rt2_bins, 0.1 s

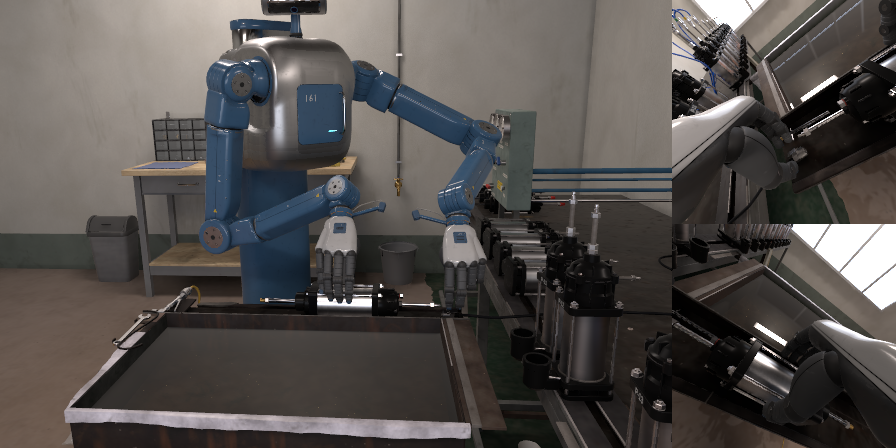R 490 -166 233, 5 -1 -100, 68 -73 4, 98, tips 22 7 177, 30 126 178, 6 126 178, -18 127 173, -39 129 154. L 678 42 205, 0 0 -100, -73 68 1, 38, tips 22 -37 176, 34 -96 178, 9 -97 178, -14 -57 93, -30 -55 84. Camera 1546 -1061 749, -75 61 -24, 63 77 -2

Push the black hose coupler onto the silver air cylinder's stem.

0 128 128 119 128 128 128 79 128 131 128 128 127 128 128 126 128 128 125 128 128 124 129 127 127 123 128 128 128 179 128 128 128 128 128 128 128 128 128 128 128 128 128 128 128
